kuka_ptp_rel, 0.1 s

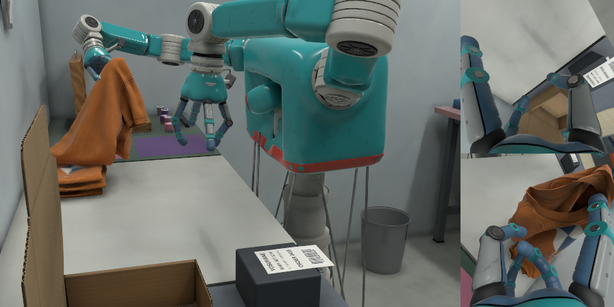R joints 75 59 -49 70 129 -95 15, 512 -236 259, -22 69 -69, 95 32 1, 0, tips 0 -30 119, 90 0 113, 0 -24 92, -40 0 123. L joints 109 92 -89 131 -72 82 -121, 354 313 239, 11 0 -99, -99 0 -11, 45, tips 0 29 123, 96 0 109, 0 -29 124, -96 0 108. Torso joints 386. Base. Camera 522 1218 484, -23 -93 -28, -97 24 0

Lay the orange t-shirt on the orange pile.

R: PTP_REL {A1 0.18, A2 0.23, A3 0.41, A4 1.51, A5 0.43, A6 1.30, A7 2.25}
L: GRIP(44.6)
